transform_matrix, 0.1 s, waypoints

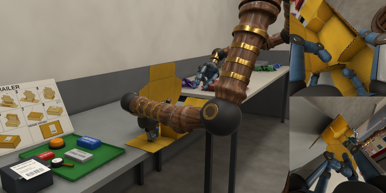R 518 -271 961, 2 81 -58, 0 58 81, 0, tips 0 34 123, 32 5 189, -1 36 190, -32 2 190. L 529 111 833, -1 -81 -58, -100 1 -1, 169, tips 0 91 179, 34 0 132, 3 -98 179, -31 -1 131. Base. Camera -123 1105 1255, 59 -77 -23, -80 -60 -2
right matrix: -1.000 0.003 0.025 0.518 0.022 0.582 0.813 -0.271 -0.012 0.814 -0.581 0.961; gripper: 0.000; thumb: 0.000 0.034 0.123; index: 0.032 0.005 0.189; middle: -0.001 0.036 0.190; ring: -0.032 0.002 0.190
left matrix: -0.015 -1.000 -0.006 0.529 -0.584 0.014 -0.812 0.111 0.812 -0.009 -0.584 0.833; gripper: 0.169; thumb: 0.000 0.091 0.179; index: 0.034 0.000 0.132; middle: 0.003 -0.098 0.179; ring: -0.031 -0.001 0.131
base: 0.000 0.000 0.000

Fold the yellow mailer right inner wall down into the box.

right matrix: -1.000 0.004 0.021 0.516 0.021 0.410 0.912 -0.327 -0.005 0.912 -0.410 0.915; thumb: 0.000 0.034 0.122; middle: -0.001 0.032 0.190; ring: -0.032 0.003 0.190
left matrix: -0.009 -1.000 -0.010 0.527 -0.541 0.013 -0.841 0.108 0.841 -0.002 -0.541 0.826; gripper: 0.154; thumb: 0.000 0.086 0.180; middle: 0.005 -0.086 0.181; ring: -0.035 0.000 0.132
